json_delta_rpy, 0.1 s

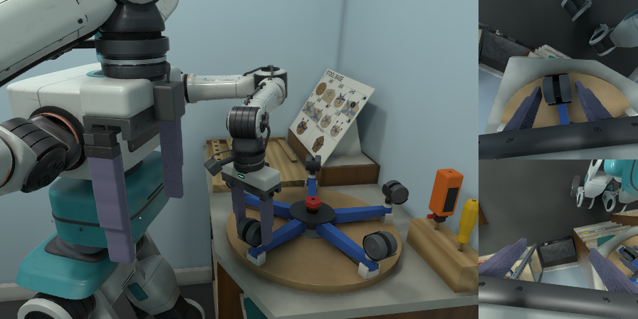R 300 -330 1122, 0 0 -100, 0 100 0, 128. L 368 0 891, 6 8 -99, -83 56 -1, 68. Base. Camera 481 -667 1350, -20 90 -39, 98 22 0

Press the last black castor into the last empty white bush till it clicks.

{"left": {"grip": 0.63}}
